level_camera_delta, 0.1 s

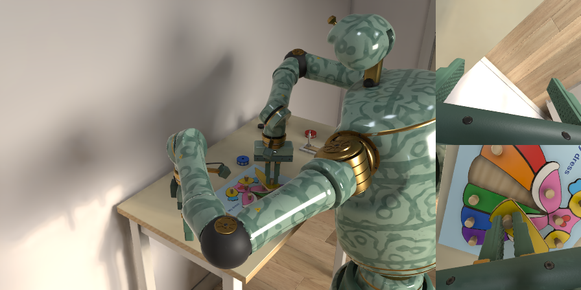R 141 745 1106, -1 100 -4, -100 -1 6, 13. L -84 701 868, 0 100 -1, -6 -1 -100, 110. Base. Camera 826, -1 49 87, 100 3 0

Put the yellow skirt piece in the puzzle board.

R516507456498476501496 L500500500 B500500500
